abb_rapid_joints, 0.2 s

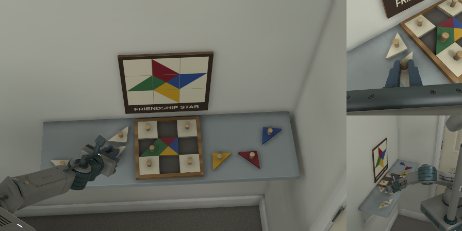R joints -107 56 -61 129 -19 -13 -97, 434 350 47, 74 12 -66, 17 -99 0, 14. Torso joints 490. Camera -99 -293 1641, 41 31 -86, 61 -79 0
MoveAbsJ [-106.8,55.8,-61.2,128.8,-18.8,-12.8,-96.9], vmax, fine, tool0;
g_MoveTo 14.0;
Set_torso [490.4];

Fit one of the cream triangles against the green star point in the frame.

MoveAbsJ [-102.5,53.5,-61.6,127.8,-21.3,-12.2,-97.9], vmax, fine, tool0;
g_MoveTo 7.3;
